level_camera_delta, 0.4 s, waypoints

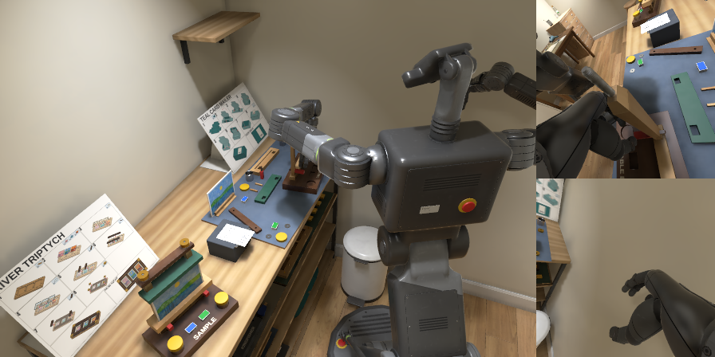R 657 682 1333, -8 97 25, -28 -26 92, 64, tips 15 8 124, 23 86 126, 6 87 125, -10 40 66, -22 39 59. L 81 891 1306, -13 99 8, 3 -8 100, 24, tips 15 -27 124, 24 -66 125, 6 -66 125, -10 -41 66, -22 -40 59. Base. Camera 1860, -4 59 80, 100 7 0

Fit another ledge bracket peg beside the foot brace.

R500500501500500500466t500517500i500481500m500480500r500500500l500500500 L506477494517449496499t500500500i500501500m500501500r500500500l500500500 B500500500
